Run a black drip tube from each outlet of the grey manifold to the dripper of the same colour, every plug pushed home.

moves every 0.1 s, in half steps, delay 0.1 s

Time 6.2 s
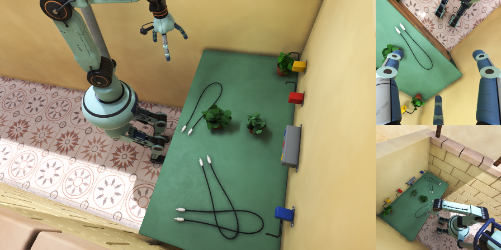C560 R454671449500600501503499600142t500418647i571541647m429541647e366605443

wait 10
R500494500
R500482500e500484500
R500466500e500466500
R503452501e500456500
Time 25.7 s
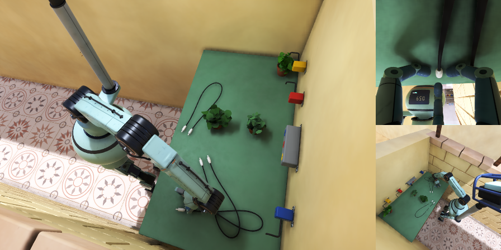C560 R458758300450583525425472440032t500476633i521512633m479512633e438648325

R499508498
hold
R499508498
hold
Rt500498501i501499500
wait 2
Rt500505501i497497501m505498500
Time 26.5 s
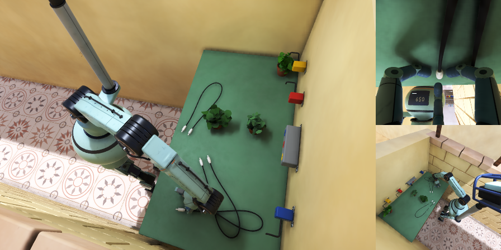C560 R458759300451584525425474440032t500477632i520512632m479512633e438648325

hold
Ri496497500m505498500
Rt500504500i496497500m504497500
R496506498i496497500m504497500
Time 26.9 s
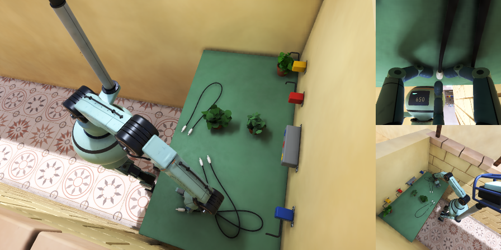C560 R458759300451584525424474440023t500481633i517510633m483510633e438648325

Rt500504500i496498500m504497500
Rt500504500i496498500m505497500
Rt500499500i495497500m501500500
Rt500500499i498499498m503499498
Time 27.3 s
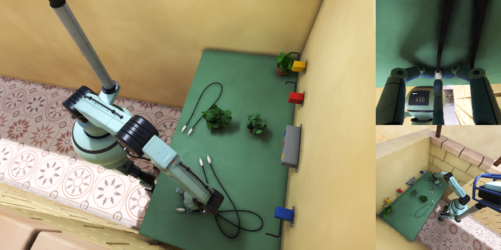C560 R458759300451583525424473440015t500484633i513508633m486507633e438648325

Rt500503497i496498496m505498496
R500506500t500503498i497498497m505498497
R500508500m504498499
R500510500m502499500
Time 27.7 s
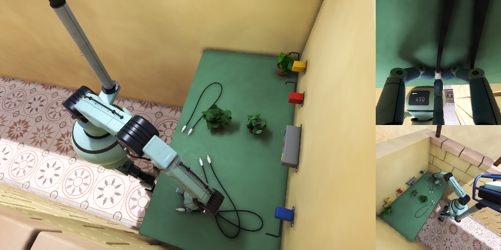C560 R458759300450583525425473440012t500484631i512508632m489507630e438649325

R500512500
Ri497496497
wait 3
R499508498
R499500498i498495497m501499502
R499492498
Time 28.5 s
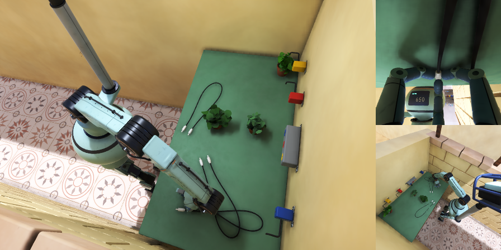C560 R458759300451583525425473440012t500485631i512508632m489507630e438649325

R498486501
R498478501t500502499i498497498m499500501
R500470500
R500474500
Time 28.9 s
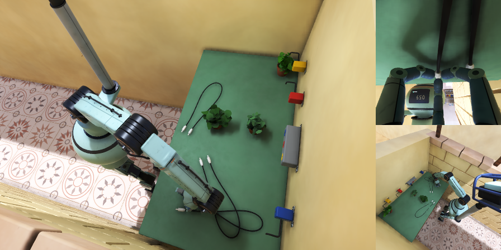C560 R458756300450583525425473440012t500484632i512507632m489506632e437646325

hold
hold
R500500500
hold
hold
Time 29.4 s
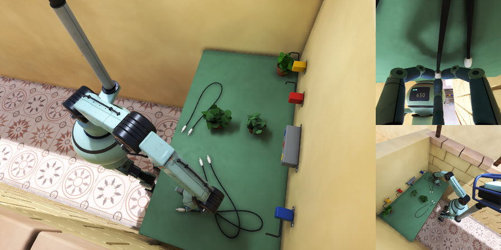C560 R458753300450583525425472440013t500484632i512507632m488506632e437644326

R502478499499500498500i497496497
R502454499497500495500m501500500
R506428501495500493500
R512410504493496490500t500503498
